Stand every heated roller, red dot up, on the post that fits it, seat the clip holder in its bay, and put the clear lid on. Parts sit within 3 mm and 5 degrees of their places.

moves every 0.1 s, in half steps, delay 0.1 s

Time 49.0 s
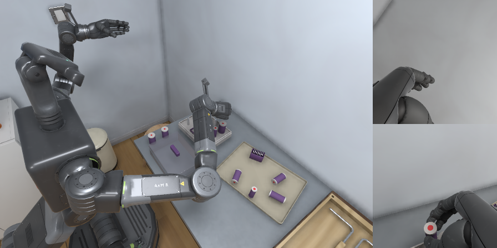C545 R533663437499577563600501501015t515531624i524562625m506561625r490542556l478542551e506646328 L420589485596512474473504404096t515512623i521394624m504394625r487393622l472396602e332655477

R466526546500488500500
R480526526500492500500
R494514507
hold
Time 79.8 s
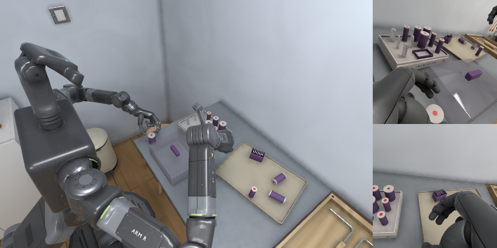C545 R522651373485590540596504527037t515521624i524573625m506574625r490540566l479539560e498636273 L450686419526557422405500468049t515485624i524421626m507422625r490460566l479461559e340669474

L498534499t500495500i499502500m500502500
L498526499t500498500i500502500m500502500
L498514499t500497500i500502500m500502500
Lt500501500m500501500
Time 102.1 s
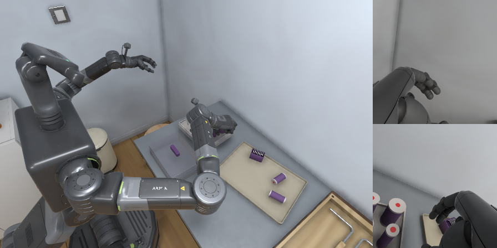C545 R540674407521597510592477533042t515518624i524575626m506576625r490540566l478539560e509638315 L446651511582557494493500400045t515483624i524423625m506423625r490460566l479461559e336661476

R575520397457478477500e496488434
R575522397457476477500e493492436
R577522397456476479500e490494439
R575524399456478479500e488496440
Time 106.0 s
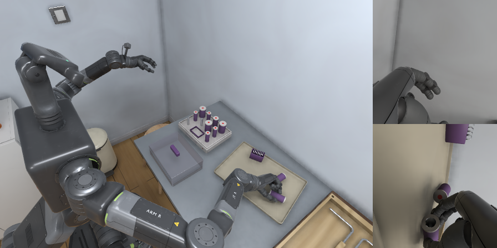C545 R586701344568558455555500583023t515528624i524566625m506566624r490540562l479539556e502641284 L446651510582558494493500400045t515483624i524423625m506423625r490460566l479461559e336661476

Rr500500497l500500498
hold
Rt501508498r500501498l500501498
R498498499
hold
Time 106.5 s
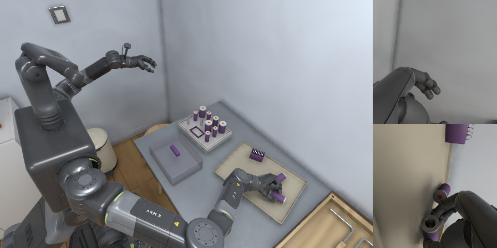C545 R586701344568558455555500583023t515527624i524566626m506565625r490540559l479540553e502641284 L446651510582558494493500400045t515483624i524423625m506423625r490460566l479461559e336661476

Rm500498499r500501499l500501499
hold
hold
R495488505500504500500r500501499
R486478513500508500500
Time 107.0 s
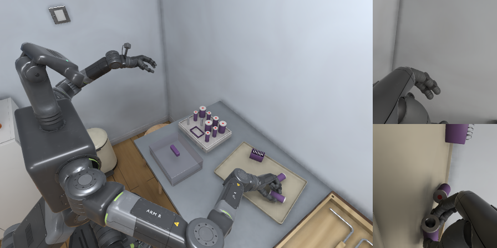C545 R586701344568558455555500583023t515528624i524566626m506565625r490541557l478541552e502641284 L446651510582558494493500400045t515483624i524423625m506423625r490460566l479461559e336661476

R471468527501518498500
R455468539501528498500
R442472556500536500500e522498569
R436478563500540500500t501509498i499494498m500497499r499501499e523500586
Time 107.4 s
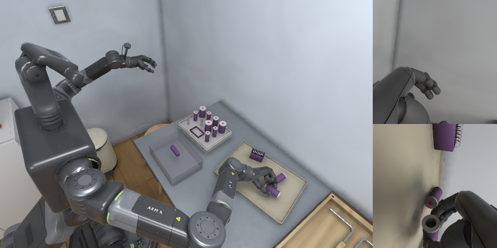C545 R580695350561558446566499575023t515528624i524566626m506565625r490542557l478541552e504640288 L446651510582558495493500400045t515483624i524423625m506423625r490460566l479461559e336661476

R442486556498536499500t501510498i499493498e519504587
R455498541498528499500l500500499
R476516520498516499500
R488530507500508500500t501507499i499495499m500498500
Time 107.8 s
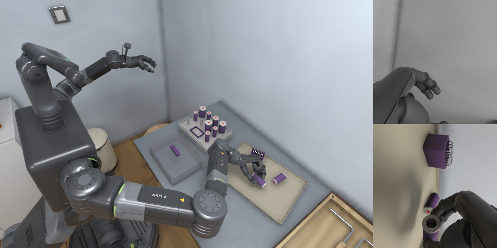C545 R569694360548557434581500559022t515528624i524565625m506565625r490543556l478542551e507641303 L446651511582558494493500400045t515483624i524423625m506423625r490460566l479461559e336661476

R496534499
R501528498m500498499
R500518500l501500501
hold
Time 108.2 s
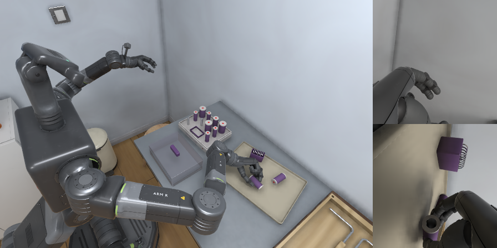C545 R568700360547557433582500557023t515527625i524566626m506565625r490543556l478541551e507645306 L446651510582558494493500400045t515483624i524423625m506423625r490460566l479461559e336661476

hold
R499498498
hold
Rt501504499i500497499m500499500
Rt500499500i500499500m500499500
Ri500501500m500501500
Rt500499500i500502500m500502500
Rt500498500i500503500m500503500
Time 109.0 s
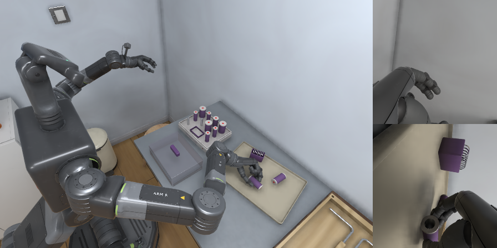C545 R568701360547557433582500557025t515525625i524566626m506565625r490543556l478542551e507645306 L446651511582558494493500400045t515483624i524423625m506423625r490460566l479461559e336661476

Rt500497500i500504500m500504500
Rt500492500i500510500m500508500r500498503l500499502
Rt500494500i500510500r501497504l501498505
Ri500509500m500505501r500498506l500499504
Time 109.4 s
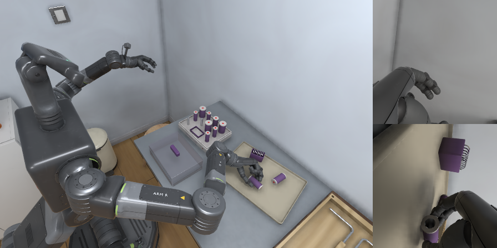C545 R568701360547557433582500557033t515522625i523571626m506570625r490542557l478541552e507645306 L446651511582558494493500400045t515483624i524423625m506423625r490460566l479461559e336661476

Ri500502500
Ri500498500l500500502
Rr500500502
Rr500500502
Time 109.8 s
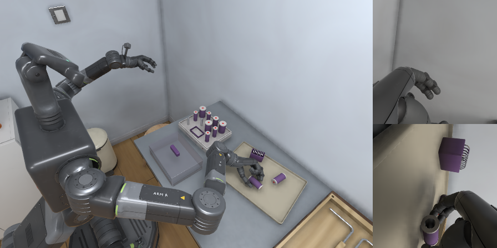C545 R568701360547557433582500557043t515518625i523578626m506575625r490540562l478540556e507645306 L446651511582558494493500400045t515483624i524423625m506423625r490460566l479461559e336661476

Rr500500502l500500502
Rr500500502
Rr500500502
Rl501500501
R499496498
R499486498504500501500l501499501
R501472496509498505500
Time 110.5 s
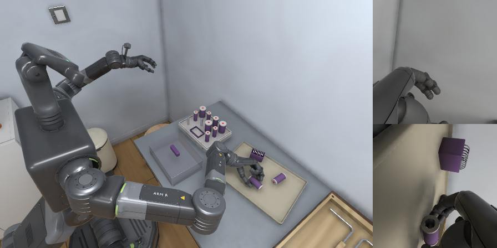C545 R568701360547557433582500557042t515518625i523576626m506575626r490540566l479540559e507645306 L446651511582558494493500400045t515483624i524423625m506423625r490460566l479461559e336661476

R502462494521498512500
R503460488534496520500
R506464485545494525500e489472430
R507468483554492530500
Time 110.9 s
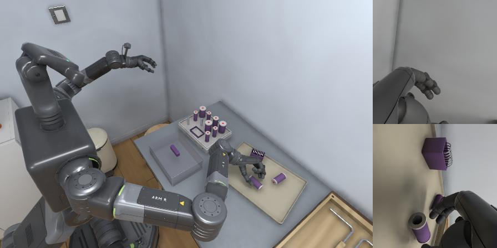C545 R568695360543569442581498558042t515518625i523576626m506575626r490540566l479539560e507642299 L446651511582557494493500400045t515483624i524423625m506423625r490460566l479461559e336661476

R509472484560492532500
R507478483559494534500
R509484482559494534500
R509486482559492534500
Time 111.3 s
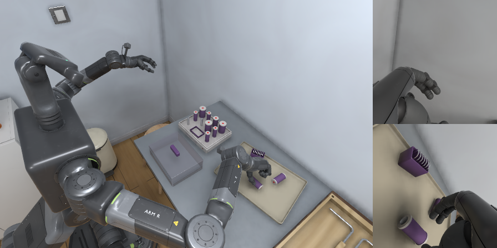C545 R569691358528593475579493561042t515518625i523576626m506575626r490540566l479539560e503638284 L446651510582558494493500400045t515483624i524423625m506423625r490460566l479461559e336661476

R509492482559492534500
R509494482559492534500
R509500482560494532500
R509502484558494531500
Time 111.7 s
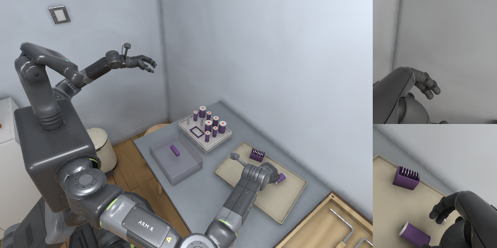C545 R570690356505599515578487561042t515518625i523576626m506575626r490540566l479539560e498639275 L446651510582558494493500400045t515483624i524423625m506423625r490460566l479461559e336661476

R508506486552494528500
R508506488545494523500
R502508492532496518500
R499508496521496512500
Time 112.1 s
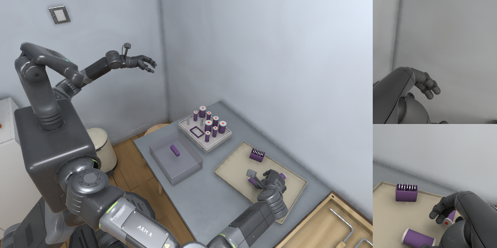C545 R572690355486587548579481558042t515518625i523576626m506575626r490540566l479539560e496645273 L446651510582558494493500400045t515483624i524423625m506423625r490460566l479461559e336661476

R499504498512498508500
hold
R498498501
hold
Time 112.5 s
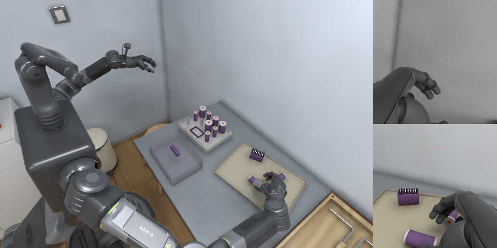C545 R572692354480580557579480557042t515518625i523576626m506575626r490540566l479539560e496648275 L447651510582558494493500400045t515483624i524423625m506423625r490460566l479461559e336661476

hold
hold
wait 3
R498506501501498498500
R498518501
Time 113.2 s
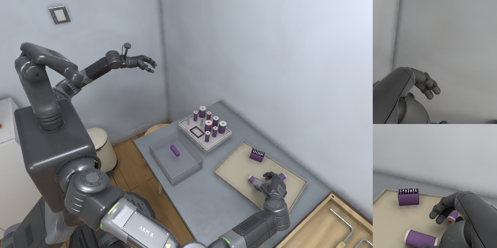C545 R572692354480580556579480557042t515518625i523576626m506575626r490540566l479539560e496648275 L446651510582558494493500400045t515483624i524423625m506423625r490460566l479461559e336661476

R498530501
R501536498t500503500i500497500m500497500
R501532498t500504499m500498499
R498526499t501509499i500496500m500496499r500500498l500500498
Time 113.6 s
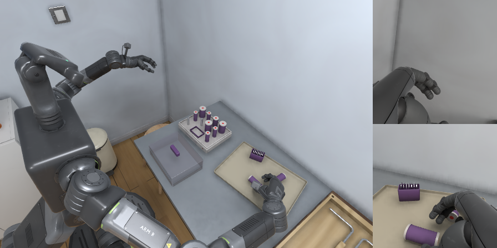C545 R572697355480580556579479558041t515518625i523575626m506575626r490540566l479539560e497651276 L446651510582558494493500400045t515483624i524423625m506423625r490460566l479461559e336661476

R498512499t500502500i500499500m500499500r501500500l500500499
Rt500504500i500497500m500497500r500500499
Rt499497501i501500500m500501501r500500501l500500501
R498498499t500501500i500497500m500498500
Rt500504500i500494500m500495500
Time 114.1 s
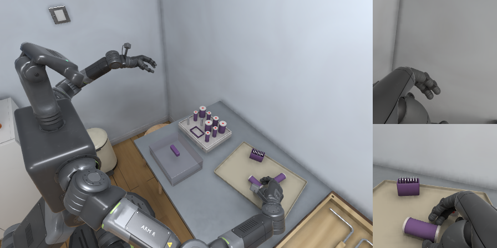C545 R572701355480580557579479558032t515524624i524571626m506571625r490540565l479539559e496653277 L446651510582558494493500400045t515483624i524423625m506423625r490460566l479461559e336661476

Rt500505500
Rt500505500i500494500m500495500
Rt500501500i500498500m500499500
Rt500506498i499497499m500498499r500500499l500500499
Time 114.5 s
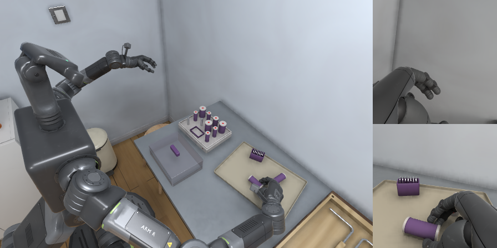C545 R572701355480580557579479558025t515526625i524566626m506567626r490540566l478539559e497653277 L446651510582558494493500400045t515483624i524423625m506423625r490460566l479461559e336661476

Rt500510497i499495498m500497498r500500497l501500497
Rt501512497i499494498m500496498
Ri499493498m500495498r500500497l501501497
Rr500500497l501501497
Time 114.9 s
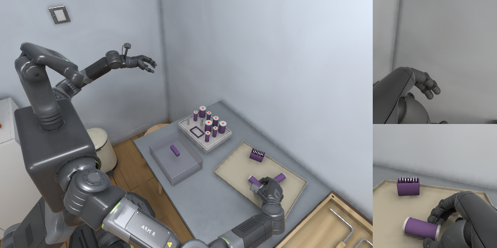C545 R572701355480580556579479558023t515528624i524566625m506567625r490540563l479539557e497653277 L446651510582558494493500400045t515483624i524423625m506423625r490460566l479461559e336661476

hold
Rr500500497l500500498
Rr500500497l500500498
hold
R495490503499498498500
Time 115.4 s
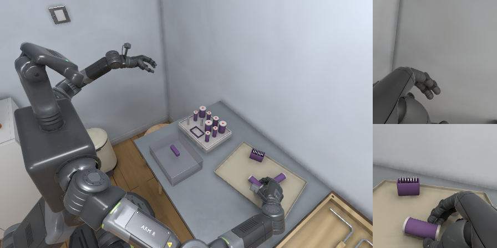C545 R572701355480580557579479558023t515528624i523566625m506567625r490540559l479540554e497653277 L446651510582558494493500400045t515483624i524423625m506423625r490460566l479461559e336661476

R491478508497498495500r500501498l500501499
R479462521495494490500
R464448538491492481500
R445434561487486471500r499501499l500501499
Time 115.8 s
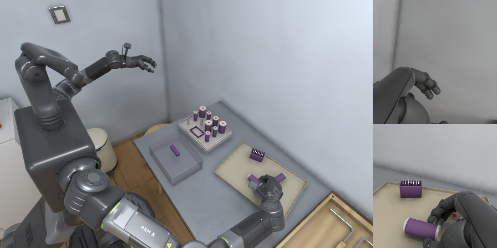C545 R570698356481582555577478560023t515528624i523566625m506566625r490541557l479541552e496651275 L447651510582558494493500400045t515483624i524423625m506423625r490460566l479461559e336661476

R428428577483482464500
R419430587482480462500
R415434592481478457500r500502499
R415438592479478457500
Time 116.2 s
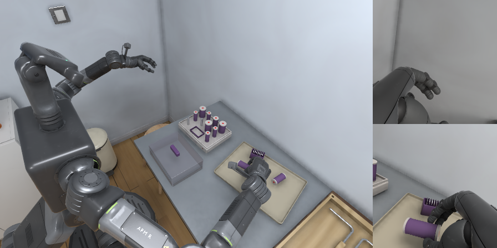C545 R558685370495590544564469570023t515528624i523566625m506566625r490541556l478542551e496644272 L446651510582558494493500400045t515483624i524423625m506423625r490460566l479461559e336661476

R412440596479478457500e523478536
R410444595480478455500e527484549
R410448595478478454500e532490563
R410452595478478454500e534494578
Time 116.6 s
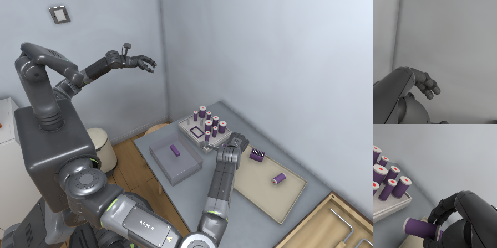C545 R542674389518593532541464584023t515528624i523565625m506566625r490543556l478542551e500639278 L446651510582558494493500400045t515483624i524423625m506423625r490460566l479461559e336661476

R410454597478478452500e533492595
R410460597478478452500e530488606
R407464598478476452500e525484617
R407472598478476452500e518482628
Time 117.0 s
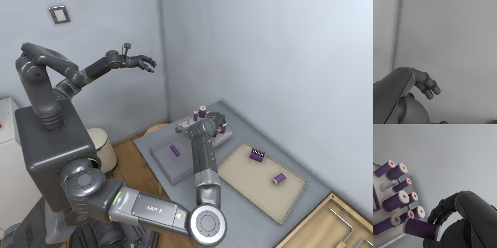C545 R525665408543587522517468593023t515528624i523565625m506566625r490543556l478542551e506638296 L446651511582558495493500400045t515483624i524423625m506423625r490460566l479461559e336661476

R407478598478476452500e507478635
R407490598478478452500e497478641
R408500594478478452500e483480639
R418520583481480459500e475492622
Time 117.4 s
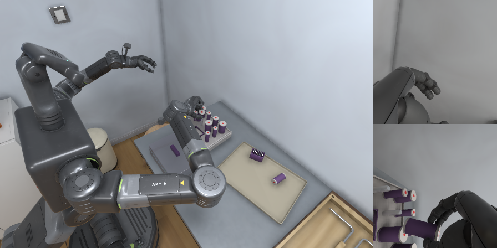C545 R508660428567572519493481598023t515528624i523565625m506566625r490543556l478542551e508634322 L446651511582558494493500400045t515483624i524423625m506423625r490460566l479461559e336661476

R438538563485484466500e476506593
R460550538490488478500
R480546517
R495530503499498498500
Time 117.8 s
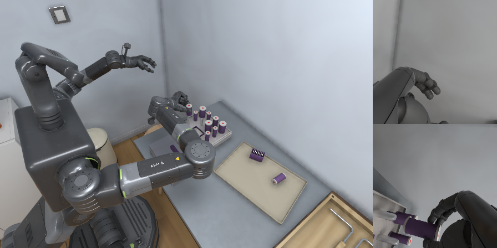C545 R495667442580557520479496598023t515528624i523566625m506566625r490543556l478542551e504634342 L446652511582558494493500400045t515483624i524423625m506423625r490460566l479461559e336661476

R499514498
hold
hold
hold
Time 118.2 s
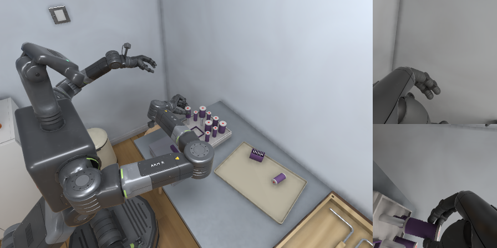C545 R495671443581556520478497597023t515528624i523566625m506566625r490543556l478542551e503636343 L446651511582557494493500400045t515483624i524423625m506423625r490460566l479461559e336661476

hold
hold
hold
R502498494
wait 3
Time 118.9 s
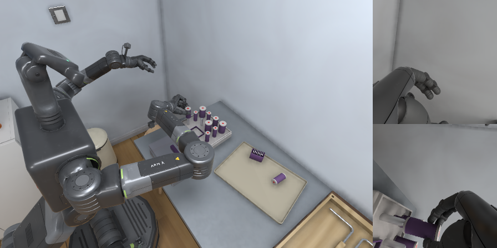C545 R495671442580556520478497597023t515528624i523566625m506566625r490543556l478542551e504636342 L446651511582557494493500400045t515483624i524423625m506423625r490460566l479461559e336661476

hold
R500496500499500504500
R501496502498500508500
R501500502
R500506500
